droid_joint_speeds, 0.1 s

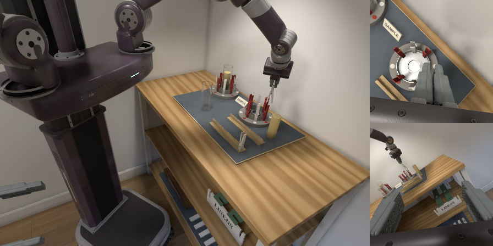R joints 79 56 45 74 -132 -89 -154, 259 -346 1019, 61 79 -7, 72 -58 -38, 94. L joints 24 48 32 54 -43 45 -79, 510 508 1030, -4 51 -86, 100 8 0, 6. Torso joints 855. Base. Camera 625 -408 1408, -42 70 -57, 85 52 2

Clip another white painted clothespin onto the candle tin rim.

[0.00, 0.00, 0.00, 0.00, 0.00, 0.00, 0.00, 0.00, 0.08, 0.81, -0.32, -0.59, 0.10, 0.22, 0.13, 1.00, -0.001, 0.000, 0.000, 0.00]
